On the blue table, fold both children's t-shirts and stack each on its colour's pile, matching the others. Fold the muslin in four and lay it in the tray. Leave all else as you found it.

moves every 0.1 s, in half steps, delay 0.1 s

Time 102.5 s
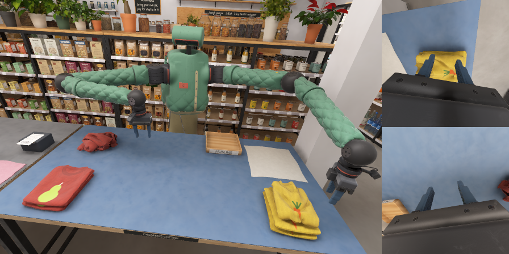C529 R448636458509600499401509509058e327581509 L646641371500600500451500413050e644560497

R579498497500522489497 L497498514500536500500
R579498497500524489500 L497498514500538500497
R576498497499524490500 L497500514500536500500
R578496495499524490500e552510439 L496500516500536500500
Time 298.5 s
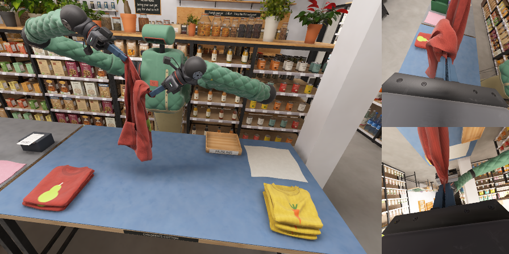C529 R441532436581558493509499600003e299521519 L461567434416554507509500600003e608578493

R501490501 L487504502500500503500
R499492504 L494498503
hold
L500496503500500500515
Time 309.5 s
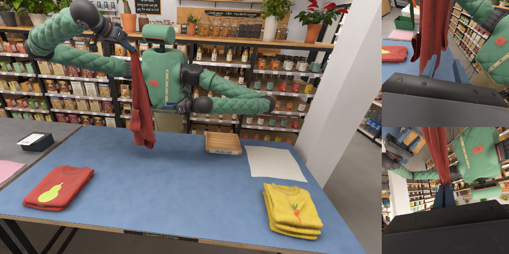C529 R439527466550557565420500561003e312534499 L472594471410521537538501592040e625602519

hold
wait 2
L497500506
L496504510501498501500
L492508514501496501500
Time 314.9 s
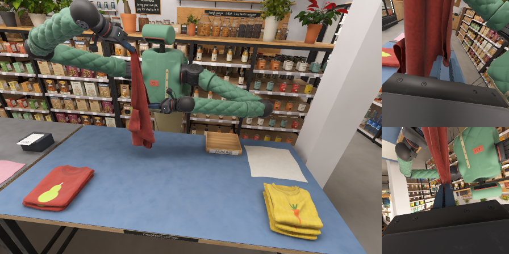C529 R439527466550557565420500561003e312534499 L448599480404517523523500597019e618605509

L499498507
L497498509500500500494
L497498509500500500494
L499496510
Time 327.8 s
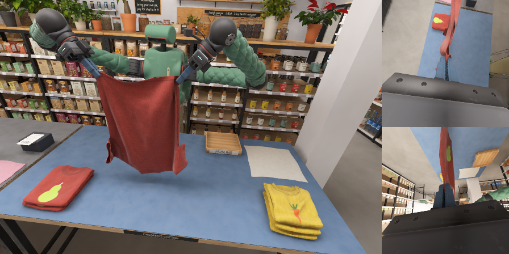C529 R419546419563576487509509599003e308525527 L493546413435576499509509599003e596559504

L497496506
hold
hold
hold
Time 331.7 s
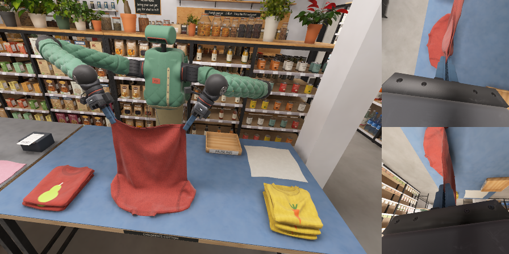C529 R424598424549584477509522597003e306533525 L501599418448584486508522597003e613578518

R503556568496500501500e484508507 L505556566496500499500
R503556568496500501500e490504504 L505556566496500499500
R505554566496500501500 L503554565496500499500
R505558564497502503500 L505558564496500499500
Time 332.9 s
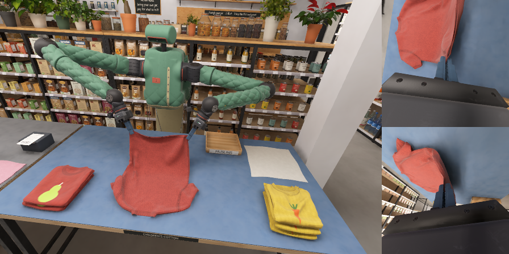C529 R428636464544584470508530595003e299538530 L504636457451584477509530595003e631587544

R505558566496502501500 L506558565497500497500
R505558566497500503500 L506556565496498499500
R506558565499500504500e501550482 L503556565497498497500
R505558564e503550483 L505556564499500496500
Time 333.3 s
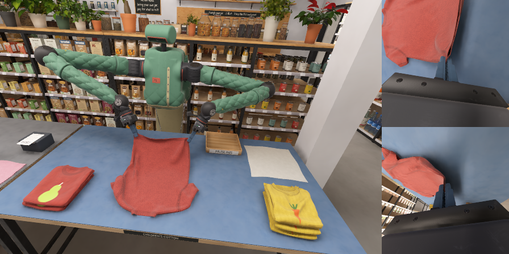C529 R429650479542585467509533594003e296550527 L506651472453584474508533594003e636590555

R505556564497500503500e501554484 L505556564499500496500
R503554562497502503500e501554484 L505552561
R503548557e501554487 L503546557499500499500
R503540551500500503500e503550489 L503540551499498499500
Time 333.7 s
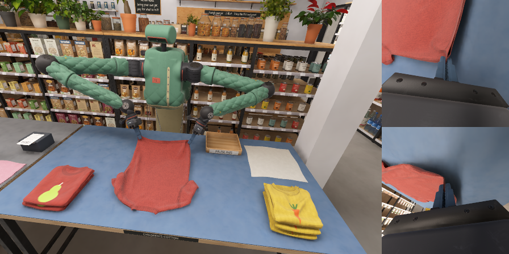C529 R431662492540585465509534594003e295562525 L507662485454585474509534594003e639592562

R502532544500500503500e508538489 L503530545500498497500
R503524540e507528490 L502524538500500497500
R500520531500500503500 L500520531500500497500
R500516525 L500516525
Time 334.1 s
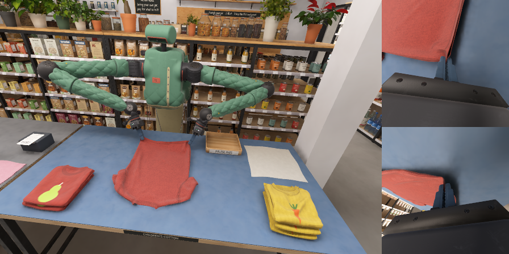C529 R431669500538586465508534594003e296569524 L507669493456586473508534594003e640593565

R502508518e500522497 L500508517
R500504511e494526503 L500502511
R499502507 L499500507
hold
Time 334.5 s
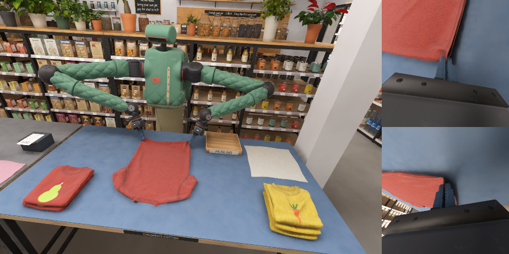C529 R432670502538586466508534594003e295574524 L508670495456586473508534594003e640593566

R499498501500502500500
L500496503499500499500
hold
hold
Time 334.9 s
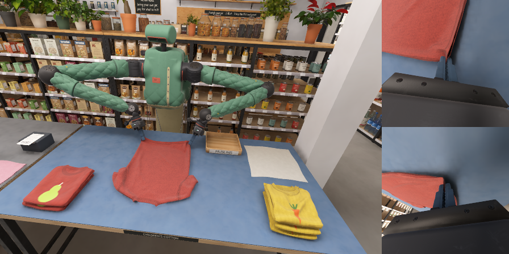C529 R432671502538586465509534594003e295574524 L508670495457586472509534594003e640593566

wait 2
L499498501
hold
R501498501
hold
R499498501
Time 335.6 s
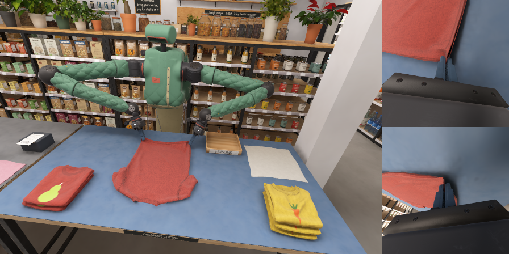C529 R432671502538586465509534594003e296574524 L508671495457586472509534594003e640593566

hold
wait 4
R500504506504500501500 L500504506504500499500
R500510508509500503500 L500512508510498496500
R500514508511502503500 L500514508511498494500
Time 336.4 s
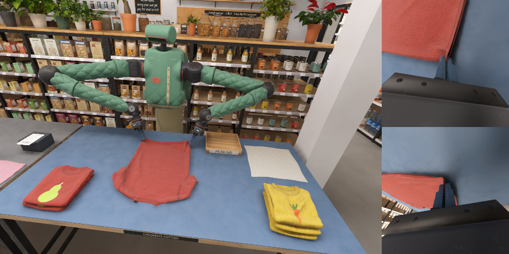C529 R432672503537587468508531595003e297573523 L508672496458587475509531595003e640593565

R499514510511502503515 L497512509511498494515
R499508513507500501500 L499506513
R499500516503500500527 L499500516501500499527
R500498517e506496494 L500496517
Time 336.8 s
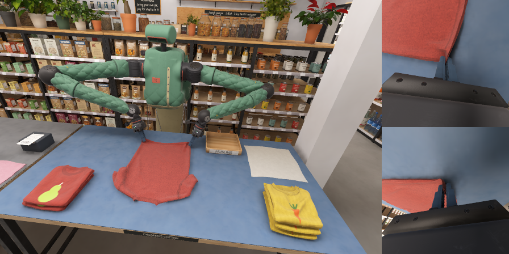C529 R432674505535590473509526596028e298574522 L508674498460590479508526596026e639594564

R500496517e504498496 L500496517
R500494514 L500494514
R500492511501500501500 L499490510501500499500
R500478508514502506500 L500478508513498490500
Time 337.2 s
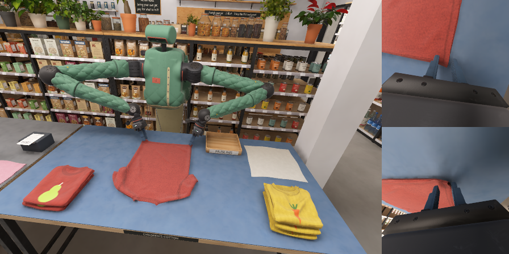C529 R432673508535590473509526596030e298573521 L508673501461590480509526596030e640594565

R499468510526502511500 L500468508524498484500
R500474506518500510500 L496470504517496489500
R500488503507496504500 L493480499507496493500e490498470
R497492503501492501500 L491478494504492496500e487496470
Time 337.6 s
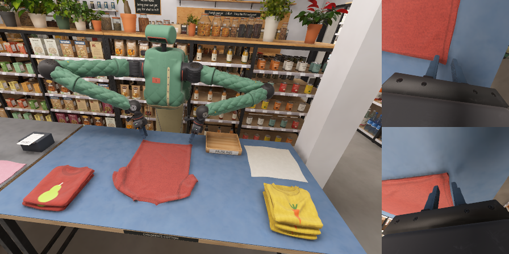C529 R433669508529594485507514599030e302563518 L508668501469594490508513599030e637593559

R497490503500488503500 L486470489504488496500
R499490501501484504500e518470490 L481462482504484493500
R499488499500480506500e523464489 L477456475506482491500
R500488497501476507500e524464487 L470456468508478491500
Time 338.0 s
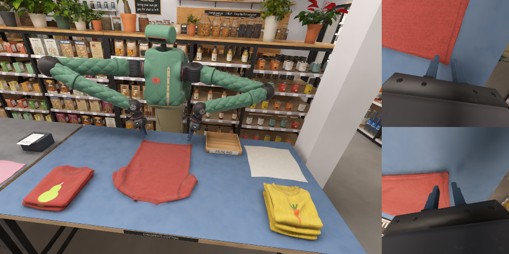C529 R432667508528595488496513599030e305557517 L505661497474596490497510599030e634593551

R499488499501474507500e523466489 L464462465508474491500
R497488500501472507500e521466490 L459470459507472493500
R497488500501472507503e521470490 L454482458508472494500
R499488499501474507500e523474489 L450490454507472496500
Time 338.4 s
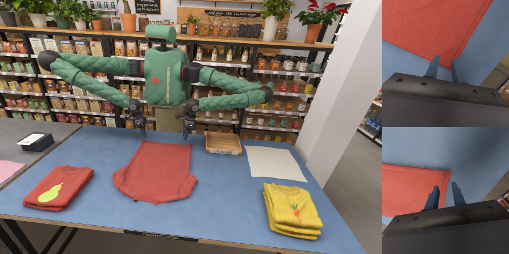C529 R432665507525597495475511596030e309550516 L496655488481598492477504597030e625594535

R499490499501474507500e523478489 L447492451507472496500
R497492500501472507500e523482489 L444492445506472497500
R497492500501472507500e520484489 L442492442506472497500
R497492500501472507500e520486489 L436492440506472497500
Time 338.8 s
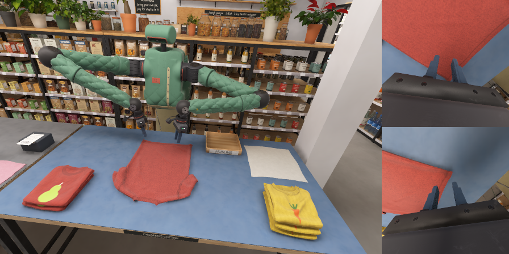C529 R432663507520598501455508589033e313544514 L485654476485599494457499590030e612596519

R496496499503474508500e521492487 L434494438506472497500
R496496499503474508500 L432494438507472499500
R499496499501472507500 L433494440507472499500
R499498499499472504500 L432494441506472497500
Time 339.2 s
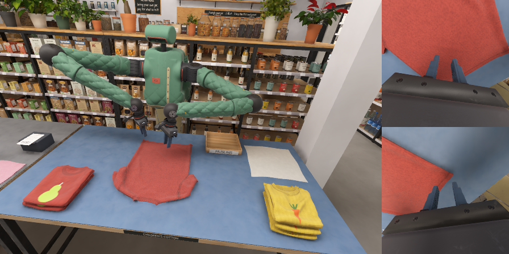C529 R432663506513599506437504578033e318542512 L471654462488599497439495579030e596598504

R499500499497472503500e515498490 L430494443506472497500
R499500499496472504500 L427494445506472497500
R499500499496474504500 L429496450506472497500e413502448
R499502499496472504500 L430498454506472497500
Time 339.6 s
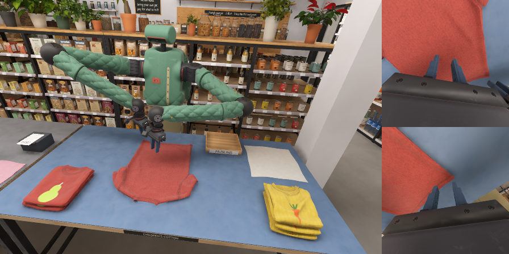C529 R431664505509599506423503563033e321540510 L456653449491600500424493564030e579598493

R500502497494472503503 L429498455503472497500
R500504497494472503500 L429502461501472496500
R500504497497472503500 L429504464501472496500
R501506499497472503500 L426508464500470494500
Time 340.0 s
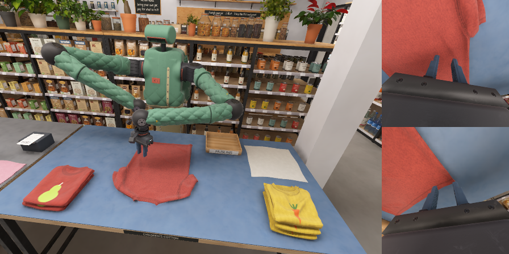C529 R431665504506600504411503545036e324540508 L440654440494600501412494546030e561599484

R501506499496472504500e507520490 L426512464499470496500e406506472
R500508497496472504500 L425516465499472496500
R500508497496474504500 L426516467499474496500
R501508499496476504500 L429516472500474497500
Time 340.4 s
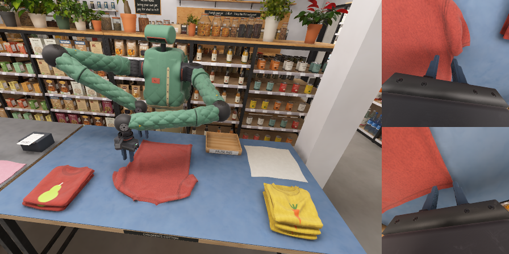C529 R431667503503600503404502528036e325542507 L426657432497600500404497528030e547599480

R501508499496478501500 L438514478500476497500
R503508500496482501500 L452512483500482497500
R503504500497486503500 L462508488499486499500
R503502500499490501500 L476504493499490499500e463502497
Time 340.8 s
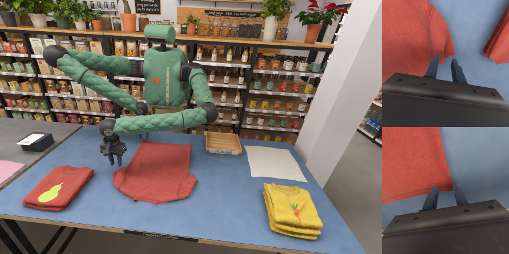C529 R431669502500600500401500512036e328542505 L412661427500600500401500512030e529602477

R503500500500494500500 L486502497
hold
hold
hold
